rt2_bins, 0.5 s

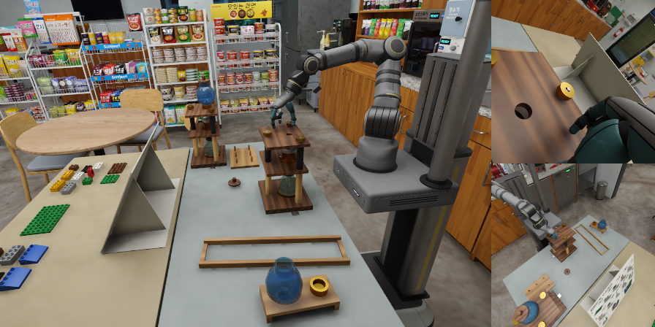R 391 -66 266, -1 0 -100, 97 25 -1, 40, tips 28 0 103, 13 68 106, 5 37 62. Base. Camera 602 884 615, -7 -89 -46, -99 11 -5

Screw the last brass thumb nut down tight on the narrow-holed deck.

0 109 115 128 128 128 128 203 120 135 126 128 128 128 128 128 128 128 128 128
